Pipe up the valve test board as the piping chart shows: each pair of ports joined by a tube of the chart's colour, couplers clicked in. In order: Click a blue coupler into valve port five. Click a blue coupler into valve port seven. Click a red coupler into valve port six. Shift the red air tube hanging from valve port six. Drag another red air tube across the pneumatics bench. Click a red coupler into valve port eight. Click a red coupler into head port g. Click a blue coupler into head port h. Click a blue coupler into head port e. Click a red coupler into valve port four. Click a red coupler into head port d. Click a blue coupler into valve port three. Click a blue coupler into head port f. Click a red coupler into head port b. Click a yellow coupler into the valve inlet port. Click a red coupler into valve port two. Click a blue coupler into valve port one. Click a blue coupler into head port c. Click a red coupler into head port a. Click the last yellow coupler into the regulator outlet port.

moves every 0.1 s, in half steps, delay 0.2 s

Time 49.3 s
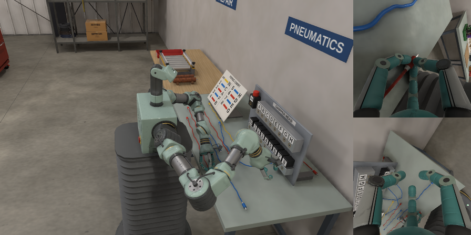C531 R602696469560579514423561483032t500476647i521512646m479512647e521672413 L553773555515564425513423437010t500511642i513496644m487496644e530712665

L496450501m514503493e511462505
L496462501t500497499
hold
L498490501i485503492
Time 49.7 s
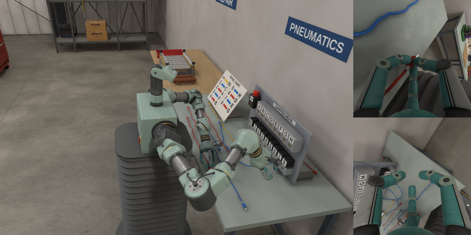C531 R602696469560579514423562483032t500476647i521512646m479512647e521672413 L553766555515564425512423437010t500511642i513496644m487496644e531708666

hold
hold
hold
L497476495
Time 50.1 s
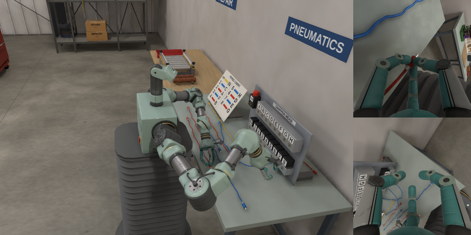C531 R602696469560579514423561483032t500476647i521512646m479512647e521672413 L553764555515564425513423437010t500511642i513496644m487496644e531707666

L499456483502496501500
L503450449508488507500m515503492
L505462414516476515500e574504407
L509476386521468519500i484503492
